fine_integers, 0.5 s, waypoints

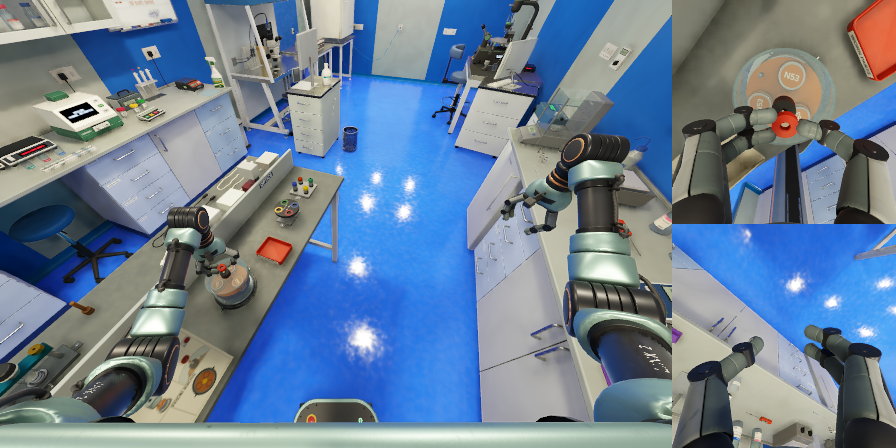R 565 -527 332, 8 -2 -100, 88 46 6, 45, tips 0 -31 146, 12 30 147, -12 31 147. L 520 377 153, -2 1 -100, 44 -90 -2, 19, tips 0 21 129, 12 -15 130, -12 -15 130. Base. Head 0 48. Camera 134 -1 808, 67 0 -75, 0 -100 0
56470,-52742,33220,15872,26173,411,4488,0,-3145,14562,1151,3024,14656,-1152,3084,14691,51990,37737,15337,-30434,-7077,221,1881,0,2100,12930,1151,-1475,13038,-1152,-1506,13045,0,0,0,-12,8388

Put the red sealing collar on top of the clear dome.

56437,-52689,33260,15895,26174,456,4512,0,-3073,14558,1152,3020,14651,-1151,3040,14689,51991,37937,14537,-30438,-7084,209,404,0,1850,12862,1151,-1285,12962,-1151,-1286,12936,-51,51,1,16,8392
